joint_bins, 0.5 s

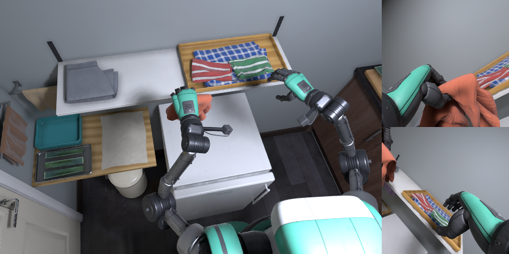R joints 61 35 -24 119 46 -80 26, 514 -110 597, 52 24 -82, 75 33 57, 55, tips 15 12 124, 21 82 126, 4 82 125, -12 83 122, -27 83 109. L joints 50 30 -11 126 19 -88 26, 522 214 617, 70 0 -72, -72 0 -70, 3, tips 15 -28 124, 20 -46 124, 4 -46 125, -13 -47 122, -28 -49 109. Torso joints 458. Base. Camera 18 328 1360, 45 -12 -88, -19 -98 4

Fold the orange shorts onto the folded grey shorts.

149 104 110 113 122 102 151 191 128 126 128 128 129 128 128 129 128 128 129 128 128 131 127 119 125 119 134 115 132 135 0 128 128 128 128 128 128 128 128 128 128 128 128 128 128 128 128 128 128 128
